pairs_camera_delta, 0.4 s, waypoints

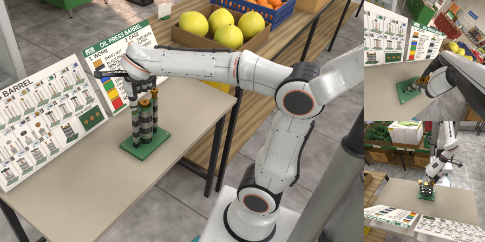R -163 -64 1132, -6 72 69, -11 -69 71, 10, tips 24 44 176, 22 87 178, 10 64 89, -14 60 80, -31 59 73. Base. Camera 959, 6 -74 -67

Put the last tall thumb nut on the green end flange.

position x=-1 y=+0 z=+0 rotation rx=-2.1 ry=+25.4 rz=+21.5 grip=-10 thumb thumb_x=+1 thumb_y=+26 thumb_z=-9 index index_x=+4 index_y=-26 index_z=-9 middle middle_x=+0 middle_y=+0 middle_z=+0 ring ring_x=-1 ring_y=+0 ring_z=+0 little little_x=+1 little_y=+0 little_z=+0 | base forward=+0 left=+0 turn_left=+0.0
